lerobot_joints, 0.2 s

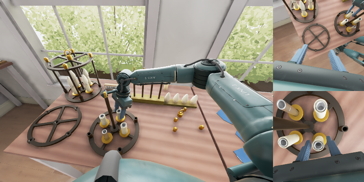R joints 87 19 -100 86 -80 69 -51, 453 5 71, -12 24 -96, 90 43 0, 46. L joints 126 74 -100 82 -65 98 -42, 453 433 355, 24 -35 -91, -82 -57 0, 64. Torso joints 376. Base. Camera 112 -17 512, 74 -16 -66, -21 -98 0
{"right_j1.pos": 87.1, "right_j2.pos": 18.7, "right_j3.pos": -100.4, "right_j4.pos": 86.4, "right_j5.pos": -79.9, "right_j6.pos": 68.6, "right_j7.pos": -50.9, "right_grip.pos": 42, "left_j1.pos": 126.4, "left_j2.pos": 74.3, "left_j3.pos": -100.2, "left_j4.pos": 81.6, "left_j5.pos": -65.3, "left_j6.pos": 98.2, "left_j7.pos": -42.1, "left_grip.pos": 58, "t1.pos": 376.1, "forward.pos": 0.0, "left.pos": 0.0, "turn_left.pos": 0.0}

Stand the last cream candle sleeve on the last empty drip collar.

{"right_j1.pos": 88.7, "right_j2.pos": 19.0, "right_j3.pos": -99.6, "right_j4.pos": 87.3, "right_j5.pos": -79.0, "right_j6.pos": 70.2, "right_j7.pos": -50.4, "right_grip.pos": 42, "left_j1.pos": 126.4, "left_j2.pos": 74.4, "left_j3.pos": -100.1, "left_j4.pos": 81.7, "left_j5.pos": -65.3, "left_j6.pos": 98.2, "left_j7.pos": -42.1, "left_grip.pos": 58, "t1.pos": 376.2, "forward.pos": 0.2, "left.pos": 0.0, "turn_left.pos": 0.0}
